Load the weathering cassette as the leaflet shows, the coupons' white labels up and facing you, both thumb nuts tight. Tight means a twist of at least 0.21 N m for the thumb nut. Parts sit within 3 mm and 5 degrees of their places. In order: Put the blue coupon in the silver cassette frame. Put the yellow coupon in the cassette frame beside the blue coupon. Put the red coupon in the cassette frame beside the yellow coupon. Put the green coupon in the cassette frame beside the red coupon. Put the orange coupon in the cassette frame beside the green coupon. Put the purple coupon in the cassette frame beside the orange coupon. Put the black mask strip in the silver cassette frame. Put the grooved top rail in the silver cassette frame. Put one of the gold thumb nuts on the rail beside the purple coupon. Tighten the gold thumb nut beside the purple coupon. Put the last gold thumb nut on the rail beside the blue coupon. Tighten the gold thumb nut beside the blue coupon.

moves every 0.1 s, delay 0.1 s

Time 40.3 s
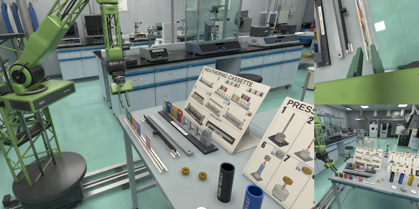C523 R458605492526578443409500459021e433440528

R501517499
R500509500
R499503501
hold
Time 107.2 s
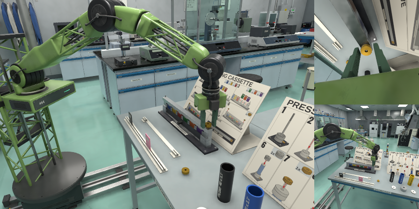C523 R549599428500600499596500528036e453490472

R500500500500461500500
R500500500500461500500
R500500500500461500500
R500500500500461500500
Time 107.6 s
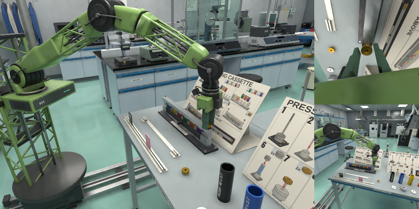C523 R549600428500600500563500578036e453490472

R500499500500462500500
R500500500500462500500
R500501500500461500500
R500500500500461500500
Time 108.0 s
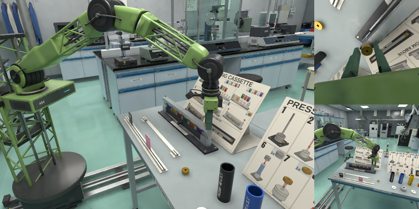C523 R549600428500600500508500600036e453490472

R500500500500461500500
R500500500500461500500
R500500500500461500500
R500500500499461500500
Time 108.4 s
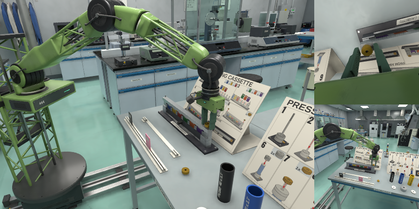C523 R549600428500600500450500587036e453490472

R500500500499461500500
R500499500500461500500
R500500500500461501500
R500500500500461500500
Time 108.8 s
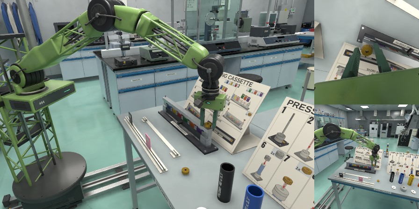C523 R549599428500600500410500543036e453489472

R500500500500462500500
R500500499500463500500
R500500500500466500500
R500500500500472500500
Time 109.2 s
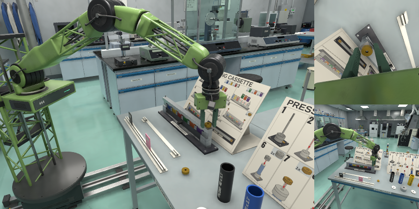C523 R550600428500600500401500486036e453490472

R500500500500484500500
hold
hold
hold
R500500500500500500464
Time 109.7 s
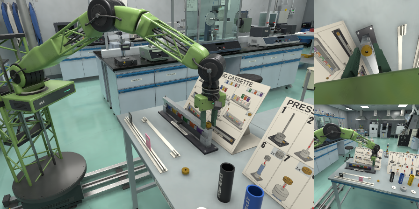C523 R549600428500600500406500467036e453490472

hold
hold
hold
hold
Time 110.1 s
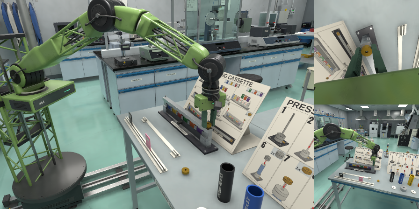C523 R549600428500600500406500467027e453490472

hold
R500500500500506500500
R500500500500518500500
R500500500500528500500
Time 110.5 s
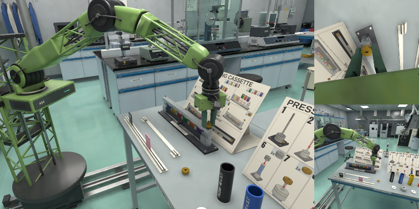C523 R549600428500600500403500474027e453490472

R500500500500534500500
R500500500500538500500
R500500500500539500500
R501500500500539500500
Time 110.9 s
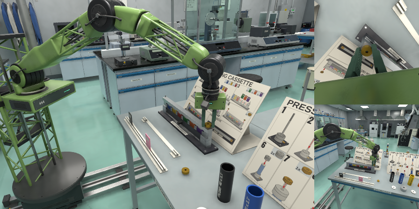C523 R549600428500600500404500527026e453490472

R501500500500539500500
R501500500500539500500
R501500500500539500500
R501500500500539499500
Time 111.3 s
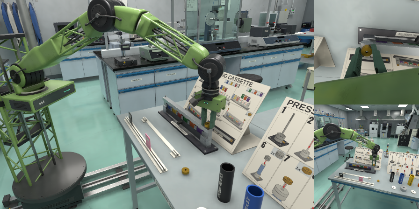C523 R549600428500600500436500577026e453490472

R502500500500539499500
R502500500500539500500
R502500499500539500500
R502500499499539500500
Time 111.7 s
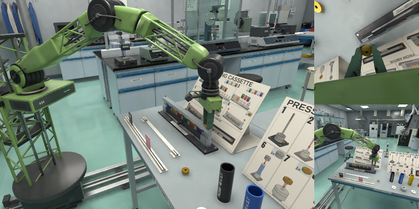C523 R549600428500600500491500600026e453490472

R502500499499539499500
R502500499500539499500
R502500499500539499500
R502500499500539499500
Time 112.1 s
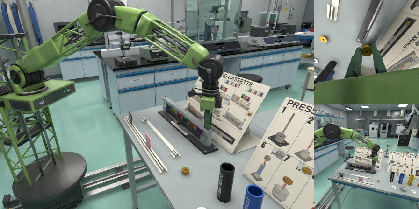C523 R549600428500600500549500587026e453490472

R501500499500539500500
R501500498499539500500
R501500498499539499500
R501500498499539499500
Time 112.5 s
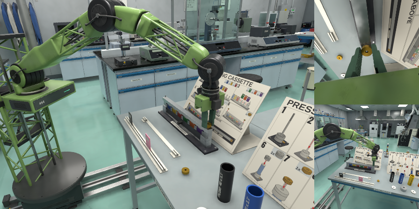C523 R549600428500600500590500544026e453490472

R501500498500539500500
R501500498500539500500
R501500498499539500500
R501500498499539500500
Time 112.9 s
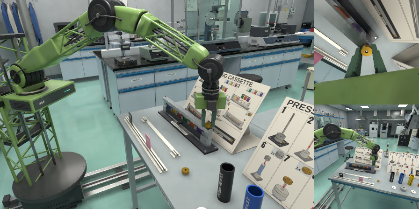C523 R549600428500600500599500486026e453490472

R500500498500539500500
R500500498500539499500
R500500498499539500500
R500500498499539500500
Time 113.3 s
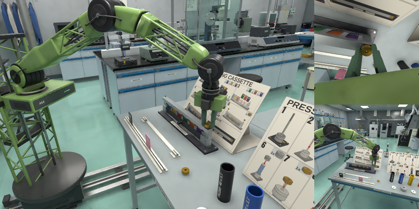C523 R550600428500600500573500432026e453490472

R500500498499539500500
R500500498500539500500
R500500499500539500500
R499500499499536500500
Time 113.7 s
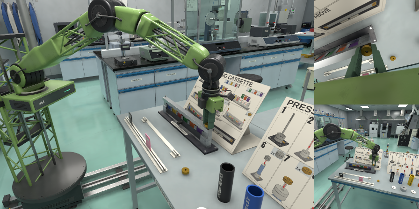C523 R550600428500600500522500402026e453490472

R499500499499531500500
R499500499500522500500
R499500499500510500500
hold
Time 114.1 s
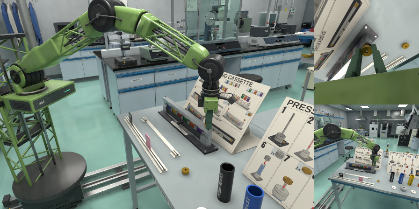C523 R550600428500600500482500402026e453490472

hold
R499500499500488500510
R499500499500475500500
R500500499500467500500
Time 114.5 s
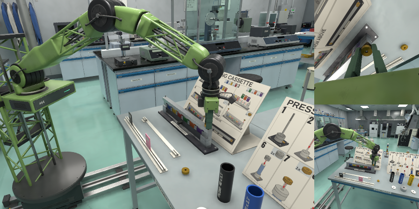C523 R549600428500600500493500400032e453490472

R500500500500463500500
R500500501500461500500
R500500500500461500500
R500500500500461500500
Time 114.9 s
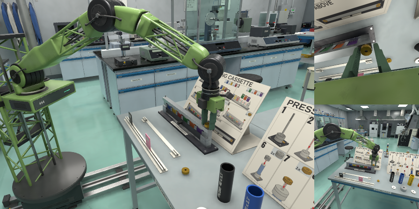C523 R549600428500600500548500412037e453490472

R500500500500461500500
R500499500500461500500
R500500500500461500500
R500500500500461500500
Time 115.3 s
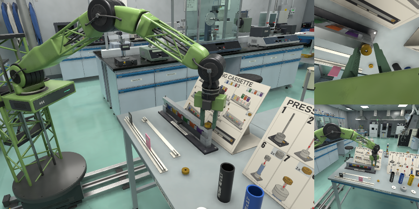C523 R549600428500600500589500455037e453490472

R500500500500461500500
R500500500500461500500
R500500500500461500500
R500500500500461500500
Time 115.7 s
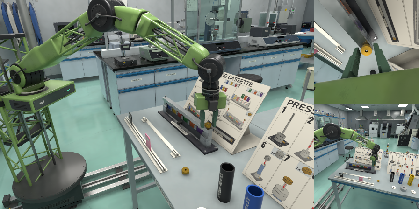C523 R549600428500600500599500514037e453490472

R500500500500462500500
R500500500500462500500
R500500500500461500500
R500500500500461500500
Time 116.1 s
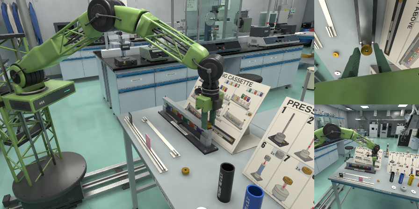C523 R549600428500600500574500567037e453490472

R500500500500461500500
R500500500500461500500
R500500500500461500500
R500500500500461500500
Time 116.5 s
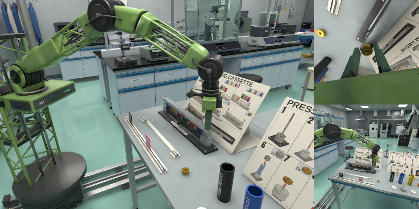C523 R549600428500600500523500597037e453490472

R500500500499461500500
R500500500499461500500
R500500500500461500500
R500500500500462500500
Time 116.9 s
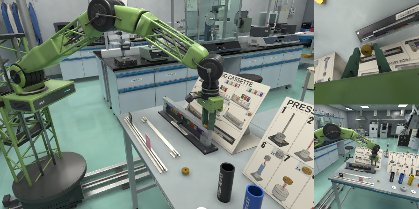C523 R549600428500600499463501593037e453489472

R500500500500462500500
R500500500500461500500
R500500499500461501500
R500500500500461500500
